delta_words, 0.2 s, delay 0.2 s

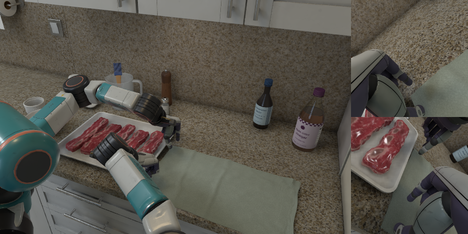R -98 658 668, 13 99 -6, 50 -1 87, 22, tips 15 19 122, 15 76 123, 6 36 87, -8 31 78, -18 32 70. L -4 659 874, 10 99 -7, -51 -1 -86, 20, tips 15 -20 122, 15 -74 123, 6 -36 86, -9 -32 78, -18 -31 70. Camera 698, 0 53 85, 100 0 0

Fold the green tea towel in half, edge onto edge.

R right 1 tipaway 0 close 1t500500499i500499500m500500500r500500500l501500500 L right 1 near 1 open 2t500501500i500499500m500500500r500500500l500499501
